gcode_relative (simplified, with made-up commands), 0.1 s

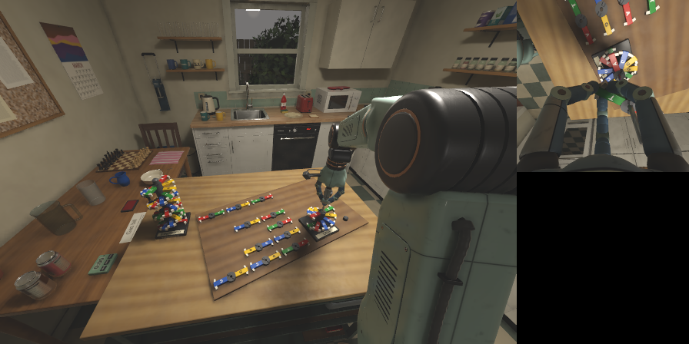R 371 -254 1123, -1 -1 -100, 59 -80 0, 14, tips 0 -15 146, 13 7 146, -14 7 145. Base. Head -25 35. Camera 50 173 1573, 75 -35 -57, -42 -91 0

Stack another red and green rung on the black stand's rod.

G91 G1 X0.3 Y-0.1 Z-25.7 A0.0 B0.0 C0.0 S0.0
